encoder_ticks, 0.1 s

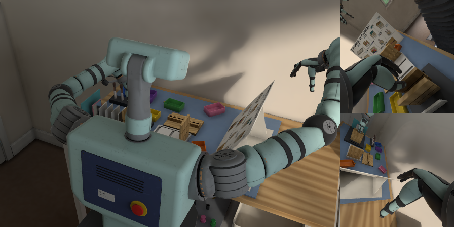R joints 85 60 -30 52 130 -110 -3, 621 -340 1181, 5 7 -100, 64 77 9, 81, tips 13 -10 103, 18 89 104, 3 90 105. L joints 57 61 -37 71 140 -102 -42, 536 307 939, 0 0 -100, 0 100 0, 21, tips 12 -22 105, 18 -56 105, 4 -56 105. Torso joints 246. Base. Camera -564 -361 1799, 75 34 -58, 42 -91 2
3016,2736,1710,2634,3532,794,2015,81,13,-10,103,18,89,104,3,90,105,2692,2739,1627,2860,3641,882,1570,21,12,-22,105,18,-56,105,4,-56,105,246,0,0,2048

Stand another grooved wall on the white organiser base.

3016,2736,1709,2634,3532,794,2015,81,13,-10,103,18,89,104,3,89,105,2688,2734,1627,2857,3635,886,1565,22,13,-22,105,18,-55,105,4,-56,105,246,0,0,2048
